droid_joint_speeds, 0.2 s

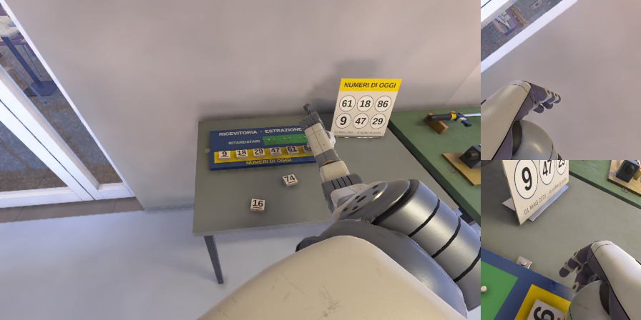R joints 17 38 23 55 -11 -74 99, 413 -753 48, 25 -14 -96, -56 -83 -2, 41, tips 16 8 124, 15 83 126, 6 44 74, -10 41 66, -21 39 60. L joints 42 24 -17 129 -139 55 -73, 523 55 595, 21 -97 11, -98 -21 -4, 96, tips 15 12 123, 21 -106 124, 4 -106 125, -13 -107 122, -28 -104 102. Torso joints 921. Base. Head -40 48. Camera 105 -42 713, 52 -43 -74, -64 -77 0

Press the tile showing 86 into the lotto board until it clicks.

[0.18, 0.02, -0.15, -0.27, -0.19, 0.09, 0.11, 0.73, -0.005, 0.000, -0.001, 0.000, 0.000, 0.000, 0.000, 0.000, 0.000, 0.000, 0.000, 0.000, 0.000, 0.000, 0.000, -0.01, 0.02, 0.02, 0.01, 0.02, 0.00, 0.00, 0.00, 0.000, 0.000, 0.000, 0.000, 0.000, 0.000, 0.000, 0.000, 0.000, 0.000, 0.000, 0.000, 0.000, 0.000, 0.000, -0.001, 0.000, 0.000, 0.00, 0.00, 0.00]
